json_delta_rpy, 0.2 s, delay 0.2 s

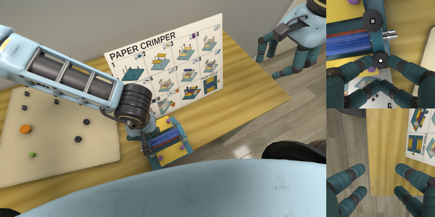R 323 -342 305, 0 0 -100, 97 24 0, 40, tips 19 -28 131, 19 28 131, -19 28 131, -19 -28 132. L 295 13 97, 8 1 -100, -4 100 1, 15, tips 19 15 130, 19 -16 130, -19 -5 126, -19 5 126. Base. Head -13 63. Camera 114 -14 602, 44 -10 -89, -22 -98 0

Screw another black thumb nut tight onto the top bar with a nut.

{"right": {"grip": 0.35}, "left": {"grip": 0.06, "thumb": {"thumb_x": 0.9, "thumb_y": 32.9, "thumb_z": 20.0}, "index": {"index_x": 0.0, "index_y": -46.6, "index_z": 36.9}, "middle": {"middle_x": 0.0, "middle_y": -32.1, "middle_z": 26.9}, "ring": {"ring_x": 0.0, "ring_y": 32.1, "ring_z": 26.9}}}
